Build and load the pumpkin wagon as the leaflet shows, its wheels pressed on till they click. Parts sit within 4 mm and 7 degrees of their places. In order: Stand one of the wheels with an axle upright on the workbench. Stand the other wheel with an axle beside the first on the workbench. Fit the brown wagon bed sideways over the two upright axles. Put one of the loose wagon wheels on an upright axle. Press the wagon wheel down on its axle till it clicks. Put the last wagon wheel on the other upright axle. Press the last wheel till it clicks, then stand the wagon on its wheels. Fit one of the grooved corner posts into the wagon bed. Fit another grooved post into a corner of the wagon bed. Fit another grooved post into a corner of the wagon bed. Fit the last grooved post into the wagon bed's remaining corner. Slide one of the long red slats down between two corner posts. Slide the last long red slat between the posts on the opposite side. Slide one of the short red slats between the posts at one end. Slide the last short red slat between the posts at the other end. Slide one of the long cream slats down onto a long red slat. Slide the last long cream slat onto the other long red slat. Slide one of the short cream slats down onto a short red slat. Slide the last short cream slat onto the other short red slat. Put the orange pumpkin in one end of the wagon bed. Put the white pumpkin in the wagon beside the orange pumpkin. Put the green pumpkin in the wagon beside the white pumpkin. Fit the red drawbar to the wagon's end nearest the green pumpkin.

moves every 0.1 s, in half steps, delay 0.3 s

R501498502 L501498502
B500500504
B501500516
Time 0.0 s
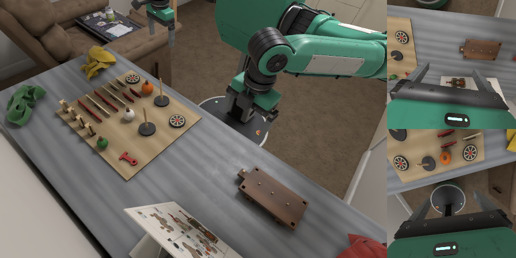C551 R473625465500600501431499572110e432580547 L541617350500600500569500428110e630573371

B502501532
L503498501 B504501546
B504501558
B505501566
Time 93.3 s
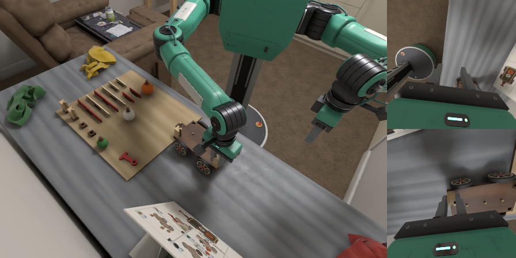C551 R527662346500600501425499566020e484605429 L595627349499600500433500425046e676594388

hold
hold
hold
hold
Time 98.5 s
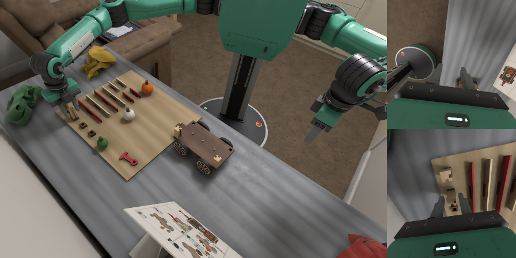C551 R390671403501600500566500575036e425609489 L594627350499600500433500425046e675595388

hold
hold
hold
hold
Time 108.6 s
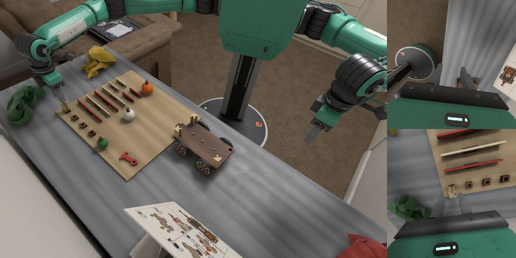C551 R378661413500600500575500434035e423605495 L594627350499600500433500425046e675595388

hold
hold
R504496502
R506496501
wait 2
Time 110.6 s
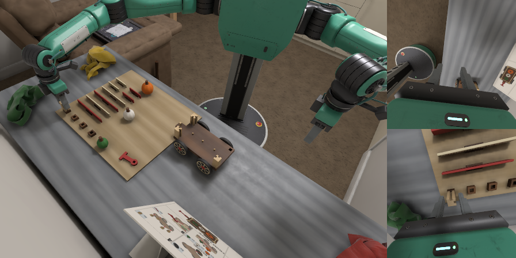C551 R379671413500600500575500434035e423608495 L594627350499600500433500425046e675595388

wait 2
R502476503
R502452503
R502422503
R507402500500498500500
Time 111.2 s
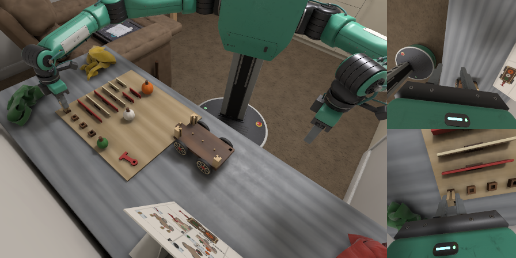C551 R379671413500600500575500434019e423608495 L594627350499600500433500425046e675595388

R524398494500488500500e504456495
R547410488500474500500
R573440481500460500500
R594474472500450500500
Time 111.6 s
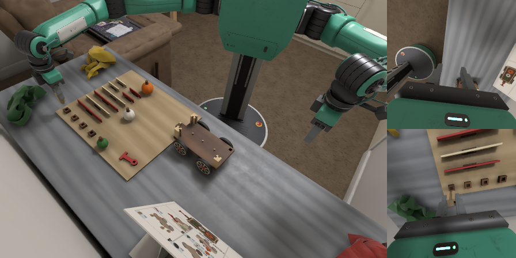C551 R380654413500600500576500435019e422601496 L594627350499600500433500425046e675595388

R602494470500444500500
R605498470500444500500
R606498472500444500500
R605498470502444499500
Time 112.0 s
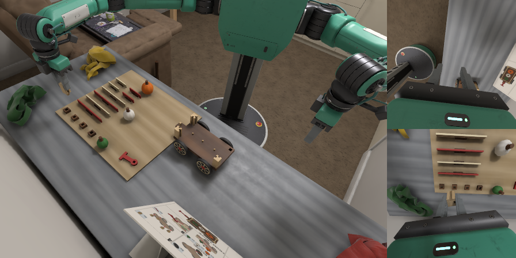C551 R395644407499600500592501461019e422598497 L594627350499600500433500425046e675595388

R605498470501444497500
R605498470499444498500
R603498471500444500500
R601498472500444500500e517492456
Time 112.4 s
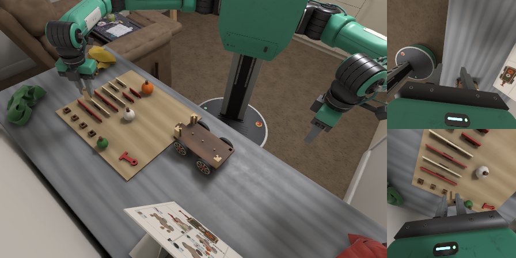C551 R417644401499600501600501502019e423598493 L594627350499600500433500425046e675595388

R603498471500444500500e519494452
R603496471500444500500e521498451
R603496471499444498500
R603500471499446498500
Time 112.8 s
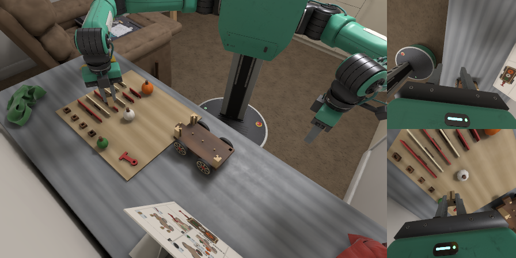C551 R436644395500600500593500537019e425598487 L594627350499600500433500425046e675595388

R602500470500446500500
R602498470500444500500
R601498472500444500500
R601498472500444500500
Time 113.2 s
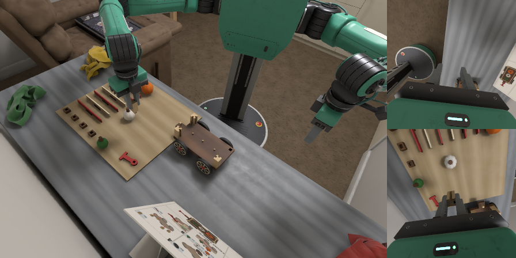C551 R460644388500600500566500575019e431598474 L594627350499600500433500425046e676594388

R601496472500444500500
R601498472500444500500
R601498472499446498500e553494439
R600498471499444498500
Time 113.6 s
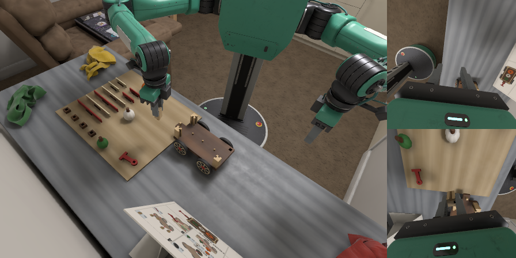C551 R479644382499600501535500594019e438598464 L594627350499600500433500425046e676594388

R600496471498444501500
R601498472500444500500
R601500472500444500500
R600500471500444500500
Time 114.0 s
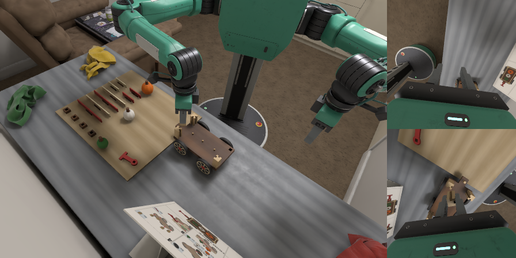C551 R503644374500600501489499599019e452596448 L594627349499600500433500425046e676595388

R600500471497446499500
R597504473497446499500
R583526477497454499500
R566550484500464500500
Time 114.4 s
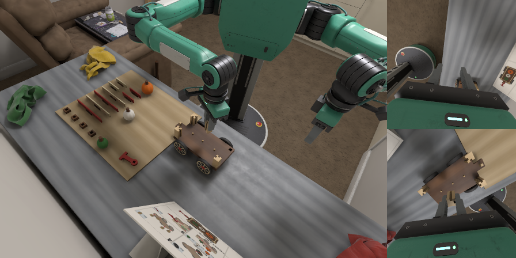C551 R524644367499600501450498587019e467596437 L595627349499600500433500425046e676595388

R537558490500480500500
R511550498
R497526502
R498508504499500498500
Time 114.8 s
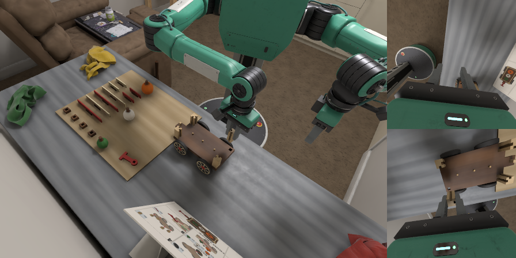C551 R541651362499600501426499567019e479601431 L595627349499600500433500425046e675595388

hold
R499498503
hold
hold
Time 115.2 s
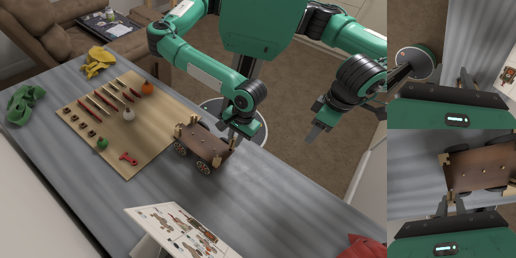C551 R541657362499600500425499566019e479603431 L594627350499600500433500425046e675595388

R495498503
hold
R496498505
hold
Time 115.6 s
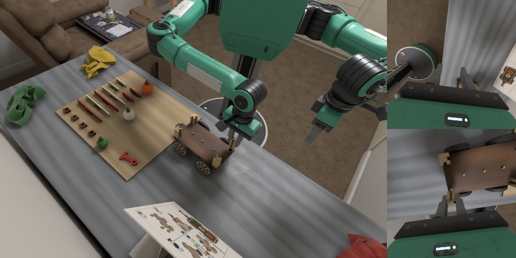C551 R541657362499600500425499567019e479603431 L595627349499600500433500425046e676595388

hold
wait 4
R500506500
R500512500498500501500
R501512502
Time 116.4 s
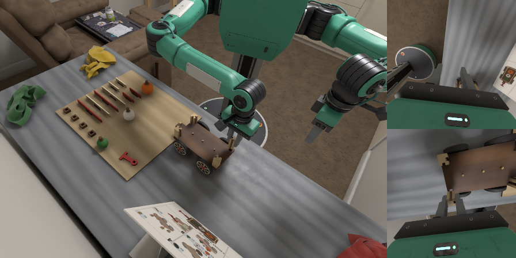C551 R541657363499600500425499567019e478603431 L595627349499600500433500425046e675595388

R499508503
hold
hold
hold
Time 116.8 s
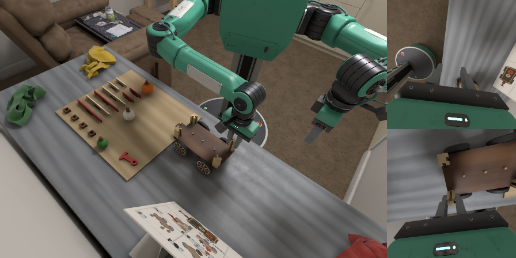C551 R541659362499600499425499567019e479604431 L595627349499600500433500425046e675595388

hold
R499504503
R499508503
R499506503
hold
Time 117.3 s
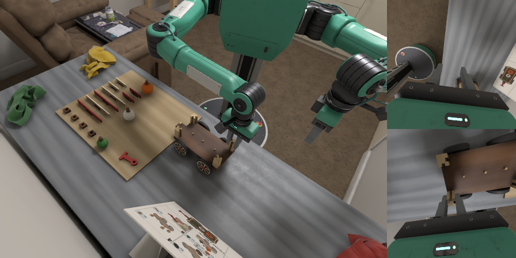C551 R541660362499600500425499567019e479604431 L595627349499600500433500425046e675595388

hold
R499498503500500500510
hold
hold
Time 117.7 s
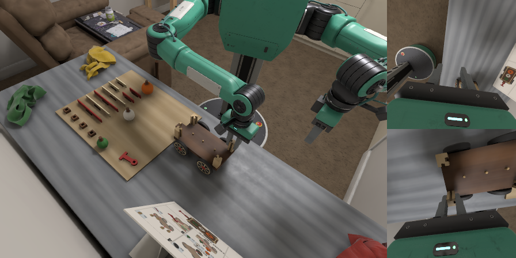C551 R541661362499600500425499567019e479605431 L595627349499600500433500425046e675595388

hold
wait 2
R498470504
R492446505500502500491
R461450521500512500500
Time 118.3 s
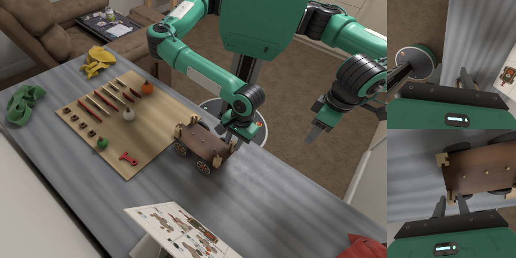C551 R541661362499600500425499567029e479605431 L595627349499600500433500425046e675595388

R426474541500524500500
R404490550499532498500
R401496553499534498500
R403500553500536500500
